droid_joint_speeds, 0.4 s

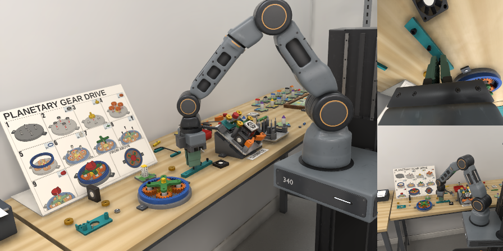R joints 44 24 116 0 40 -29, 351 -283 37, -1 0 -100, 26 97 0, 7. Torso joints 475. Base. Camera 1013 544 482, -59 -75 -29, -77 63 -7

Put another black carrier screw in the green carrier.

[-0.04, -0.19, -0.06, 0.00, 0.24, -0.41, 0.99, 0.000, 0.000, 0.000, 0.000]
